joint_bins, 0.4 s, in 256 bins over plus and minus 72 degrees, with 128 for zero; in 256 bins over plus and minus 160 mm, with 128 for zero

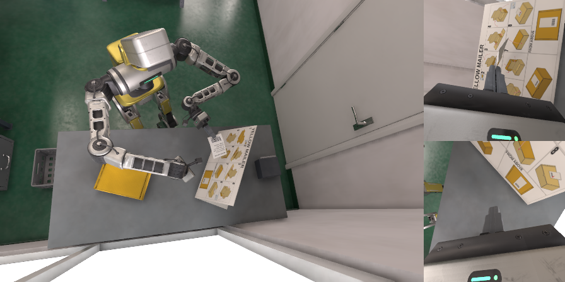R joints 106 28 -101 71 -60 79 -51, 539 -95 207, 0 34 -94, 100 2 0, 0. L joints 71 37 -89 133 -12 -97 -1, 487 106 219, 99 4 -12, -12 -1 -99, 0. Torso joints 424. Base. Camera 637 -280 1268, -12 33 -94, 61 77 19

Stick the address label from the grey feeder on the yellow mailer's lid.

128 128 128 128 128 128 128 0 126 120 124 125 127 121 130 0 129 128 128 128
